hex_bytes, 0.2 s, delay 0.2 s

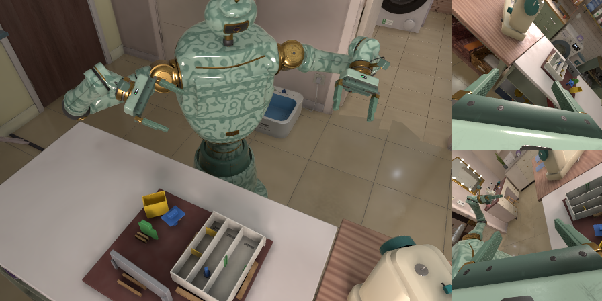R -162 603 741, 91 39 -17, -34 42 -84, 110. L 378 658 788, -23 53 -82, -94 -35 4, 110. Base. Camera 921, -1 72 69, 100 2 0

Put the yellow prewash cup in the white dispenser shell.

8008008008008008000008008008008008008000008528238BD
